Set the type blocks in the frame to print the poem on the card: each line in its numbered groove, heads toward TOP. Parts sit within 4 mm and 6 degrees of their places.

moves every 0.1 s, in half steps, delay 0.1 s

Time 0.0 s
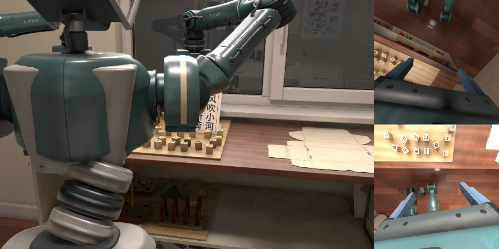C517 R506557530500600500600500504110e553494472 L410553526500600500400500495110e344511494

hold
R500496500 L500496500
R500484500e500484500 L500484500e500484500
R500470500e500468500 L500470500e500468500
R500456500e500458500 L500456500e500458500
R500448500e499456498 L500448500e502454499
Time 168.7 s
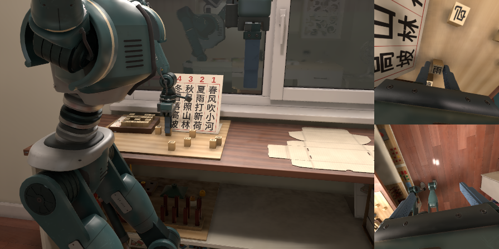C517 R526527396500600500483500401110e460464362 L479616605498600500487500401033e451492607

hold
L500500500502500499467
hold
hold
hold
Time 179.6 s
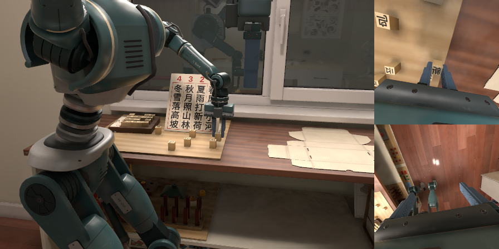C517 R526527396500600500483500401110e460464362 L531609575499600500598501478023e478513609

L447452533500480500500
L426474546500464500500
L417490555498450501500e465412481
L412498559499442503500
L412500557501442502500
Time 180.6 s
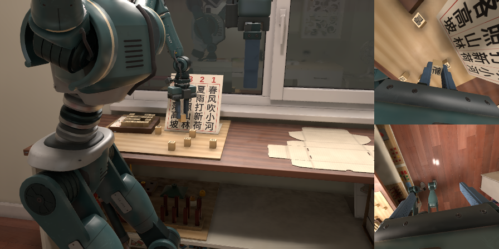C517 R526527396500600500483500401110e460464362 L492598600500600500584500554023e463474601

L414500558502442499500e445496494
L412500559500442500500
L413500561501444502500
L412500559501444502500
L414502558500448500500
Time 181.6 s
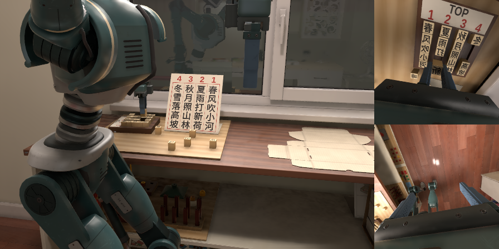C517 R526527396500600500483500401110e460464362 L450601628501600500513500599023e433479598

hold
hold
hold
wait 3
L500504500
L500506500
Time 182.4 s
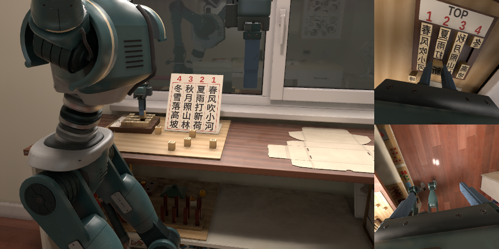C517 R526527396500600500483500401110e460464362 L449603628500600500513500599023e434481599

L500508500
L500510500
L500516500
L500520500
L500522500
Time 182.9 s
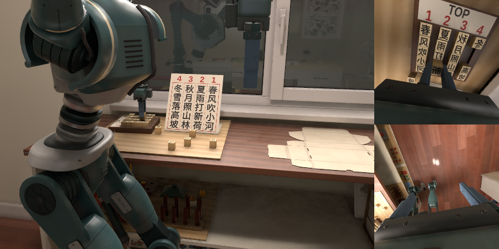C517 R526527396500600500483500401110e460464362 L449605629500600500513500599023e435482600

L500520500
L500518500
L500518500
L500516500
L500514500
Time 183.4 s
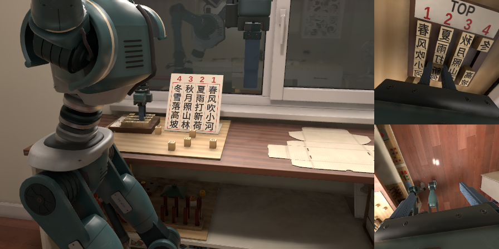C517 R526527396500600500483500401110e460464362 L449611629500600500514500599023e436487602

hold
hold
hold
L500500500500500500510
L500500500500500500507
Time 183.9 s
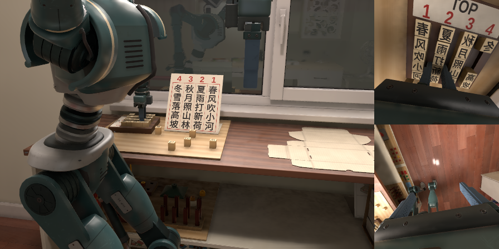C517 R526527396500600500483500401110e460464362 L449613629500600500513500599023e437488603

hold
hold
hold
hold
L500484500
L500464500
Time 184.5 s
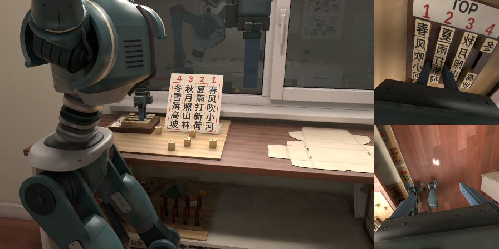C517 R526527396500600500483500401110e460464362 L449611629500600500514500599030e437487602

L499436503e474454470
L502414505
L505400515
L509398525
L514402540e477464464
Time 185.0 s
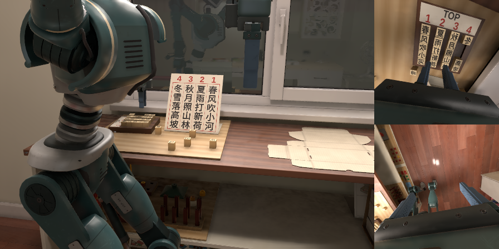C517 R526527396500600500483500401110e460464363 L450589632500600501513500599030e431473592

L517408552
L521414561
L526420567
L535428572
L545438572500504500500
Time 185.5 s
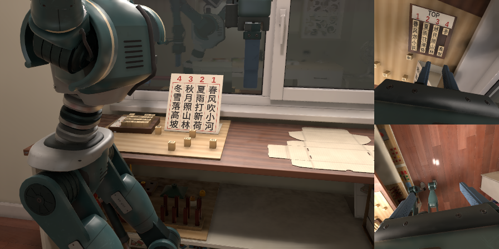C517 R526527396500600500483500401110e460464363 L455568646500600500513500599030e430469589

L561456571499520498500
L572476568497538499500e543546547
L583506559497556499500e548562553
L587532548499568498500
L580556532499574498500
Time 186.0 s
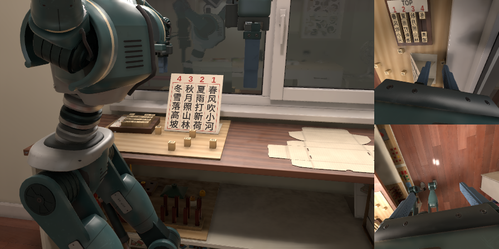C517 R526527396500600500483500401110e460464363 L473562663500600498544502590030e441478600

L571574516498574496500
L559588504498574496500
L550594495498574496500
L541600493498576496500
L532602492498572495500
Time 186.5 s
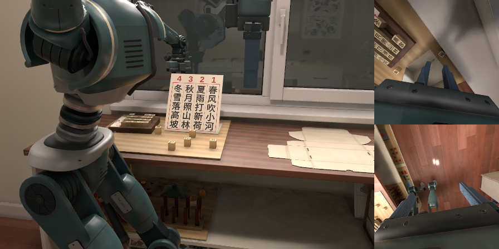C517 R526527396500600500483500401110e460464362 L490583666500600495591502542030e454496609

L522596495498556495500
L514584496498540496500
L505556498500522500500
L502530499
L498512501
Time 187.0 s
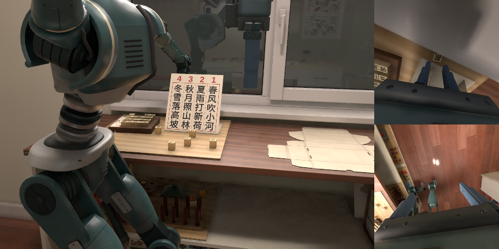C517 R526527396500600500483500401110e460464362 L495604665500600493600500504030e467510611

hold
hold
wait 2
L500510500
L500520500
L500526500
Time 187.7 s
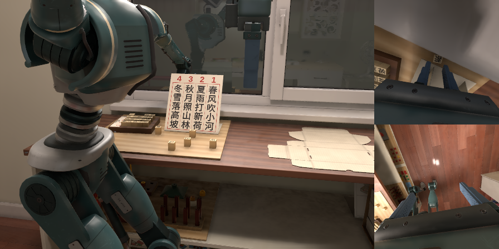C517 R526527396500600500483500401110e460464362 L494605665500600493600500504030e468511610

L500526500
L500526500
L500528500
L498524501
L498520501
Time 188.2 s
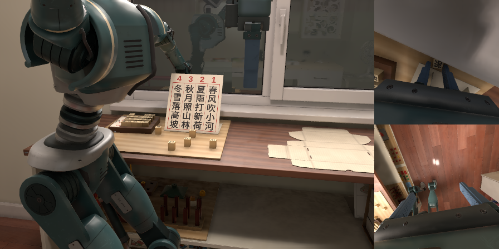C517 R526527396500600500483500401110e460464362 L495613665500600493600500504030e474517610

hold
L500504500
hold
L500500500500500500470
hold
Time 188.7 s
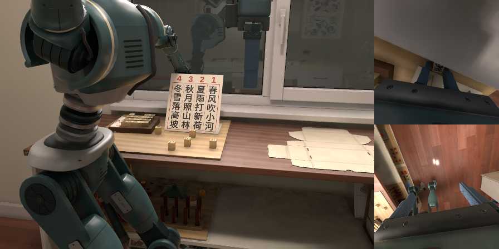C517 R526527396500600500483500401110e460464362 L494615665500600493600500503028e476518609

hold
hold
hold
hold
L499490498
L500478496
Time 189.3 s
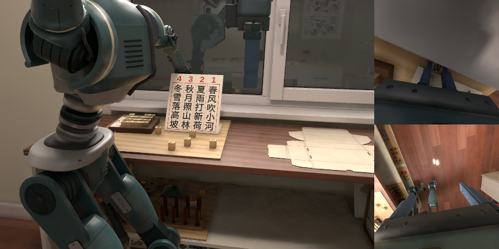C517 R526527396500600500483500401110e460464362 L494614665500600493600500503023e475517609

L500460496
L501448497
Re500500500 L500444500e464462503
L498446501
L484448509500508500500
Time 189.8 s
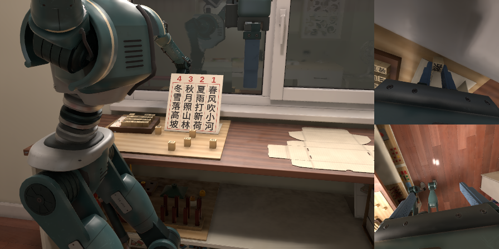C517 R526527396500600500483500401110e460464362 L494603664500600493600500504023e467510611

L466452517499522498500
L438466532500550500500
L418482541500576500500
L408494535500590500500
L405498518502594499500
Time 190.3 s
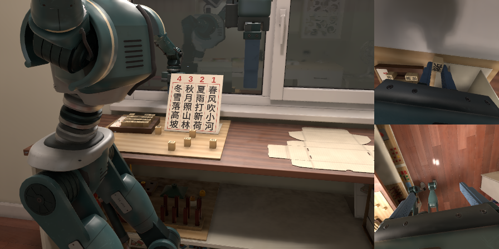C517 R526527396500600500483500401110e460464362 L480594671497600494593500462023e460506610

L404500491502594499500
L408498467501594502500e413456482
L419498446501594502500
L427498434500594500500
L433502429498586501500
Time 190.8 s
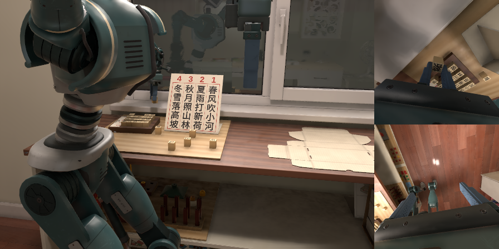C517 R526527396500600500483500401110e460464363 L454594662492600500523502403023e438495605

L438510429498572501500
L454526446498546501500
L472536467
L489536485498504501500
L496528495
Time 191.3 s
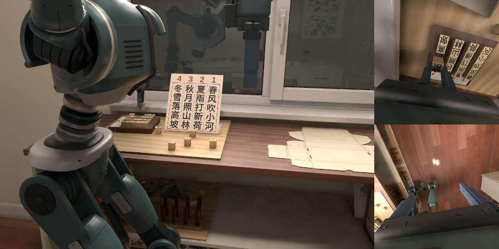C517 R526527396500600500483500401110e460464363 L443601650492600501487500401023e429492601

hold
L500504500
hold
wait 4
L500508500
L501516497
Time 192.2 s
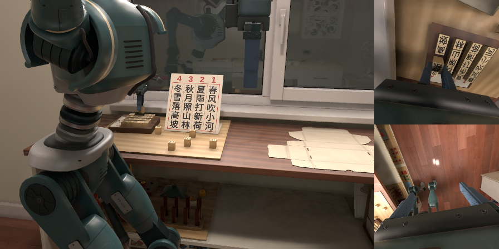C517 R526527396500600500483500401110e460464362 L443603650492600501487500401023e429493601

L501522497
L502522499
L500522500
L500520500
L500520500
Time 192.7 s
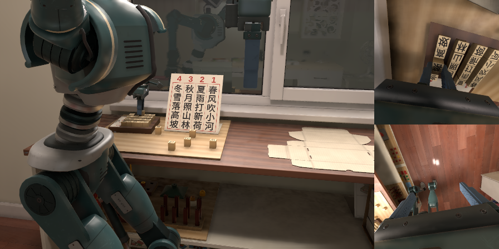C517 R526527396500600500483500401110e460464362 L443609650492600501487500401023e431497603

L503518501
L502514499
L502512499
hold
hold
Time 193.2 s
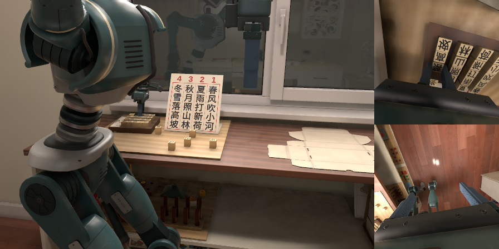C517 R526527396500600500483500401110e460464363 L444612650492600501487500401023e432500604

hold
L500500500500500500510
L500500500500500500507
hold
hold
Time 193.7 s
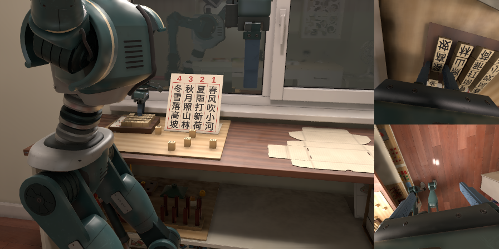C517 R526527396500600500483500401110e460464362 L444612650492600501487500401030e432500604

hold
hold
L500486500
L499468498
L496454491500496500500e482464484
L494450476500486500500
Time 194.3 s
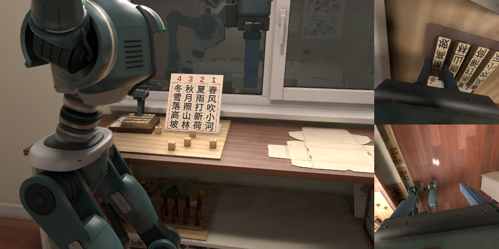C517 R526527396500600500483500401110e460464363 L444608649492600501487500401030e431497603

L487460447498458501500
L486474419495430502500
L504486406495412502500
L529494408495406502500
L552502415494404505500
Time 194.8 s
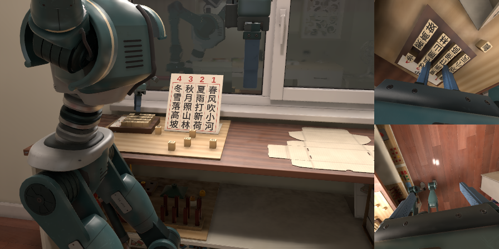C517 R526527396500600500483500401110e460464362 L443600632492600495541498409030e431483598

L568506426494404505500
L575508433494404507500
L577512437494406507500
L569524445494422507500e558510516
L556532458496442506500
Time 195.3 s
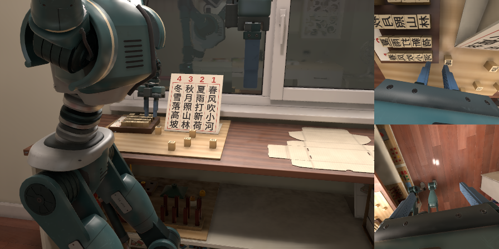C517 R527527396500600500483500401110e460464362 L463603612496599484597500477030e452477602

L535530476497468503500
L514522492
L504512500
L500504500
hold
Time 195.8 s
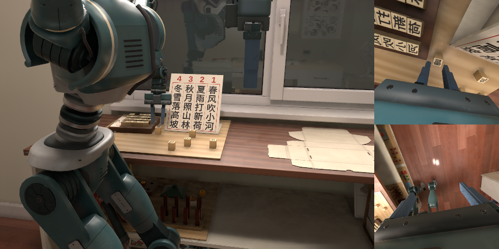C517 R526527396500600500483500401110e460464362 L468608609497598482600501491030e457481604

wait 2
L501508502
L502518504502500499500
L503524501
L500526500
L500524500
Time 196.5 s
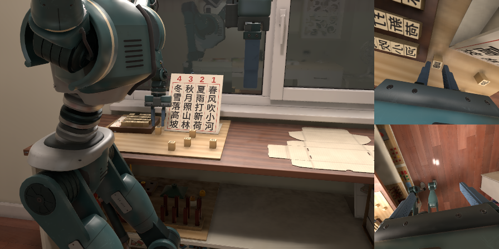C517 R526527396500600500483500401110e460464362 L468611609498599483600501491030e458484605

L500520500
hold
hold
L500500500
L500500500500500500470
hold
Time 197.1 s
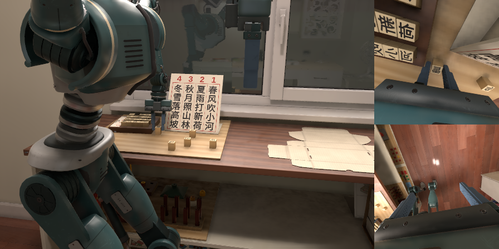C517 R526527396500600500483500401110e460464362 L468615609498599483600501490030e459488607

hold
hold
hold
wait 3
L500484500
L498466501
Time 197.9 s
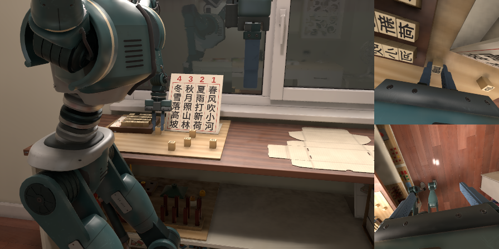C517 R526527396500600500483500401110e460464362 L468615609498599483600501490023e459486606

L496442502500502500500
L491428504500508500500
L467436519500532500500
L439456536498560501500
L422476550497580499500
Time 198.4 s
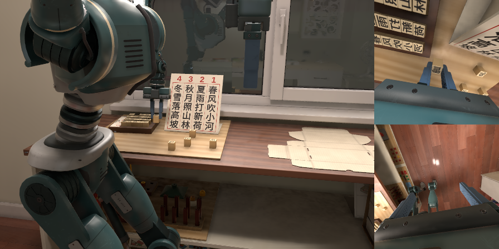C517 R526527396500600500483500401110e460464362 L463600612495599484597501475023e451474600

L415492560500592500500e439510492
L417498568502598499500
L427500577500598500500
L446500590501598502500
L467502598501596502500
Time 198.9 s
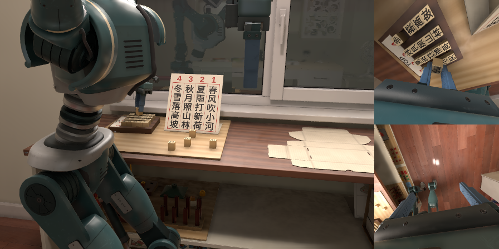C517 R526527396500600500483500401110e460464362 L444598627485598491552500415023e438478599

L485508599501584502500
L495516588500566500500
L499520557500540500500
L503522525
L501514508502504499500
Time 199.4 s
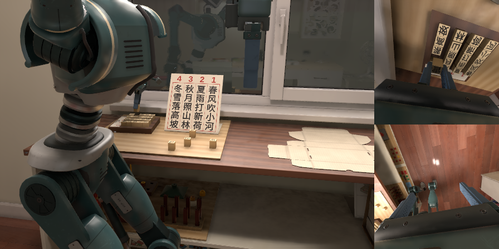C517 R526527396500600500483500401110e460464362 L439601649482598502489500401023e434489602

hold
hold
hold
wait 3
L500502500
L498506501
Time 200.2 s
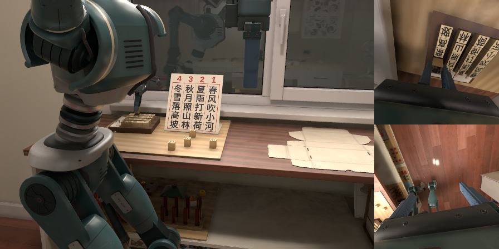C517 R526527396500600500483500401110e460464362 L439603650482598503487501401023e434491603

L498510501
L500510500
L500514500
L500520500
L500522500
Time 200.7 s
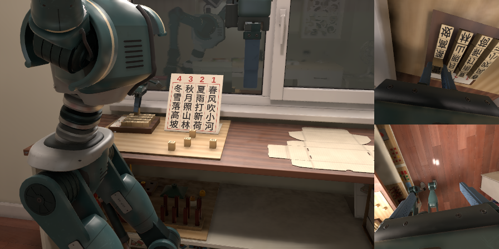C517 R526527396500600500483500401110e460464362 L439606651482598503487501401023e435494604

L500520500
L500518500
L500518500
L500518500
L500514500
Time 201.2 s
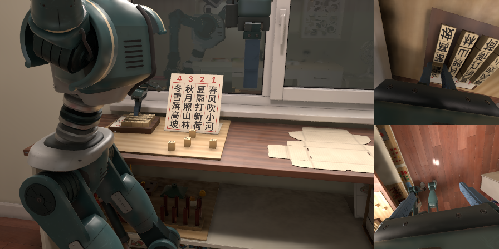C517 R526527396500600500483500401110e460464362 L439610650482598503487501401023e436497605

hold
hold
L500500500
hold
L500500500500500500510
L500500500500500500507
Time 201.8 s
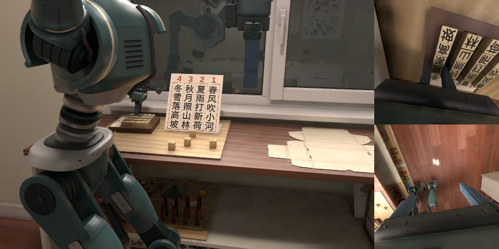C517 R526527396500600500483500401110e460464362 L439612650482598503487501401023e437498605

hold
hold
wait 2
L500482500e489490494
L501464497500502500540
L506448484498516496540
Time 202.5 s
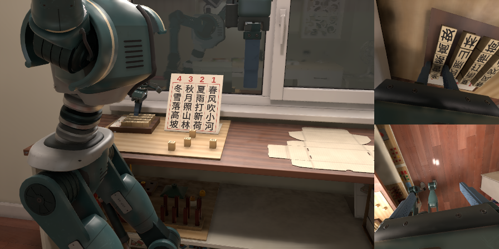C517 R526527396500600500483500401110e460464362 L439610651482598503487501401030e436497605

L516442467493534490540
L527448442490556483540
L536458420490568478540
L546464407494552481540e476444460
L553468404495528489540e530426478
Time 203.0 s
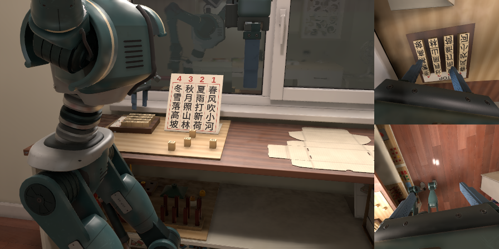C517 R526527396500600500483500401110e460464363 L447596634497600502445500417077e424482594

L561470407497510497533e556426488
L566470413e561436490
L573470419
L578470425
L583472430
